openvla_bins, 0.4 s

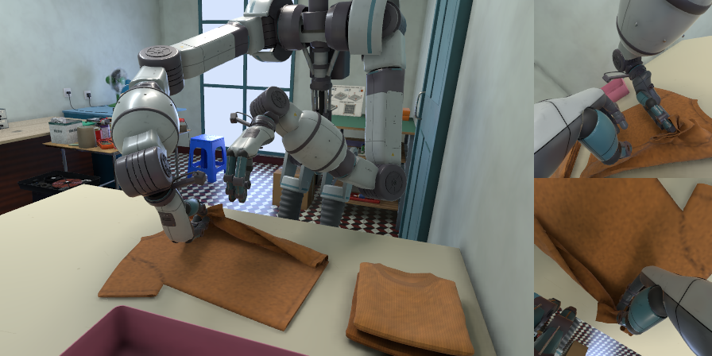R -164 94 888, 28 -5 96, -11 99 9, 0, tips 22 51 152, 30 70 154, 6 69 153. L -66 36 852, -9 99 10, 28 -7 96, 26, tips 21 -35 153, 30 -82 155, 6 -81 154. Base. Camera 1245, 3 -95 -31

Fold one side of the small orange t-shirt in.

128 128 128 128 128 128 0 128 128 128 128 128 128 128 128 128 107 126 148 105 121 132 56 128 128 128 128 128 128 128 128 128 128 128 128
